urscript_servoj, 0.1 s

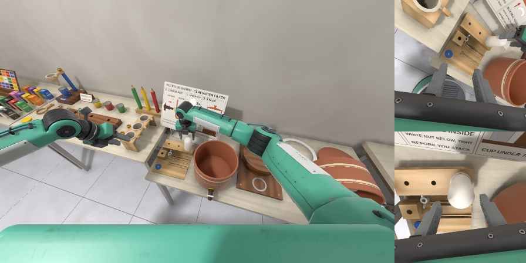R joints 64 3 -76 66 61 -90 66, 636 62 151, 0 0 -100, -10 -100 0, 63. L joints 49 82 -54 130 80 -60 57, 484 328 314, 37 -33 -87, 11 -91 39, 43. Torso joints 699. Base. Head 0 48. Camera 134 3 768, 67 0 -75, 0 -100 0
servoj([1.1228, 0.0510, -1.3291, 1.1571, 1.0713, -1.5751, 1.1467]) # right
rq_move(108) # right
servoj([0.8482, 1.4350, -0.9340, 2.2623, 1.4043, -1.0505, 0.9967]) # left
rq_move(156) # left
set_torso([0.699])
set_base([0.000, 0.000, 0.0000])
set_head([0.0003, 0.8381])

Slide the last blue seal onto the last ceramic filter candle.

servoj([1.0880, 0.0415, -1.3636, 1.0940, 1.0650, -1.5009, 1.1086]) # right
servoj([0.8470, 1.4354, -0.9347, 2.2622, 1.4034, -1.0486, 0.9964]) # left
set_base([0.000, 0.000, 0.0005])
